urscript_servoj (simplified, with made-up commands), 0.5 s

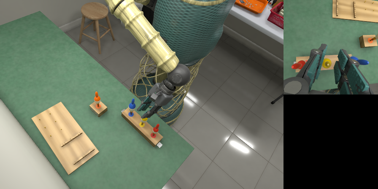R joints 122 -3 70 104 -88 -78 123, 622 243 989, 46 -17 -87, -34 -94 0, 28. Torso joints 572. Base. Camera 1005 439 1735, -48 -30 -82, -67 73 13
servoj([2.1325, -0.0528, 1.2179, 1.8133, -1.5376, -1.3674, 2.1435])
rq_move(192)
set_torso([0.572])
set_base([0.000, 0.000, 0.0000])

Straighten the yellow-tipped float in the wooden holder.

servoj([2.1158, -0.0635, 1.1935, 1.8206, -1.5603, -1.3456, 2.1648])
set_base([0.000, 0.000, 0.0001])
